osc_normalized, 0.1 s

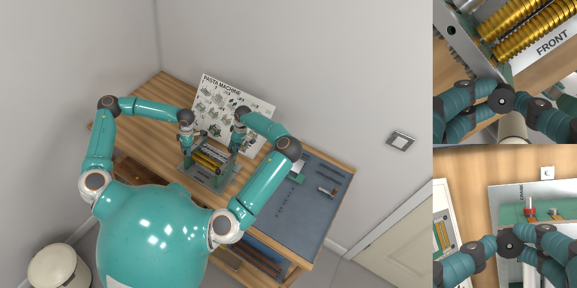R 507 -170 144, 0 0 -100, -94 33 0, 13, tips 0 -14 144, 12 15 145, -12 17 146. L 413 43 144, 0 0 -100, -83 -55 -1, 12, tips 0 15 143, 12 -15 146, -12 -14 146. Base. Camera -371 -264 1249, 62 13 -78, 29 -96 6

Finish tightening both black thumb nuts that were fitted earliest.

[0.000, 0.000, 0.000, 0.000, 0.000, 0.000, 1.00, 0.000, 0.000, 0.000, 0.000, 0.000, 0.000, 0.000, 0.000, 0.000, -0.003, 0.005, 0.000, 0.001, 0.005, -0.289, 1.00, 0.000, 0.000, 0.000, 0.000, 0.000, 0.000, 0.000, 0.000, 0.000, 0.000, 0.000, 0.000]
